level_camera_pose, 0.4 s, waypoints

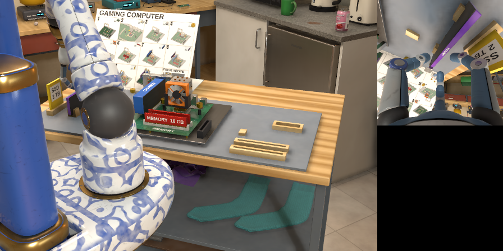R -363 533 1494, 11 94 31, -94 0 34, 46, tips 0 -31 146, 27 16 147, -27 16 147. Base. Camera 638, -1 43 90, 100 2 0
R409633623511594531406500534046t500500500i500500500m500500500 B500500500

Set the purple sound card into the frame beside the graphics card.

R409642622511594531406500534046
